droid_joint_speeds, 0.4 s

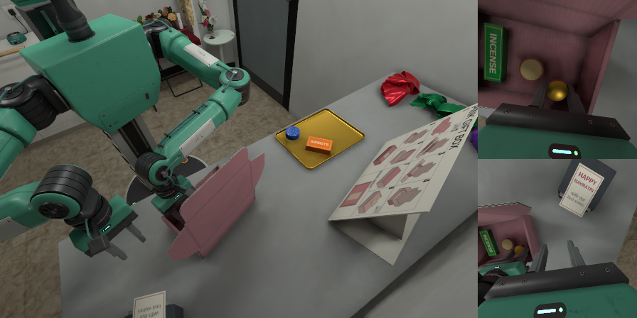R joints 79 56 -67 109 -99 99 -129, 585 -302 179, 18 0 -98, -2 -100 -1, 41. L joints 81 -1 -90 85 68 -88 87, 555 -146 46, 21 0 -98, 0 -100 0, 38. Torso joints 547. Base. Camera 933 -253 695, -46 44 -77, 77 63 -9

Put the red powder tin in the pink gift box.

[0.00, 0.00, 0.00, 0.00, 0.00, 0.00, 0.00, 0.63, -0.07, 0.00, -0.05, -0.03, -0.07, 0.06, -0.01, 0.70, 0.000, 0.000, 0.000, 0.000]
